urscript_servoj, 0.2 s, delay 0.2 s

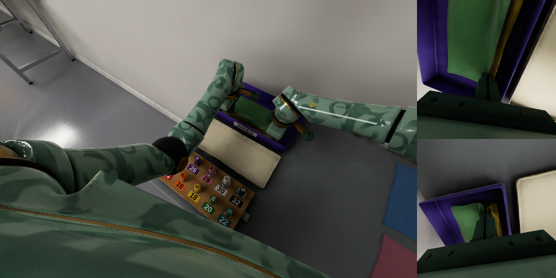R joints 84 11 -110 74 -134 75 -23, 543 -61 37, 26 -7 -96, -94 23 -26, 2. L joints 40 -10 -6 69 142 107 51, 587 126 34, 25 -6 -97, -94 23 -25, 2. Torso joints 358. Base. Camera 122 27 579, 48 20 -86, 39 -92 0
servoj([1.4612, 0.1919, -1.9254, 1.2954, -2.3428, 1.3146, -0.4064]) # right
rq_move(251) # right
servoj([0.6936, -0.1720, -0.0975, 1.1958, 2.4738, 1.8751, 0.8962]) # left
rq_move(250) # left
set_torso([0.358])
set_base([0.000, 0.000, 0.0000])

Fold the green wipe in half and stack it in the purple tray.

servoj([1.4524, 0.1881, -1.9261, 1.2897, -2.3332, 1.3155, -0.4141]) # right
rq_move(255) # right
servoj([0.6928, -0.1699, -0.0978, 1.1844, 2.4695, 1.8850, 0.8921]) # left
rq_move(255) # left
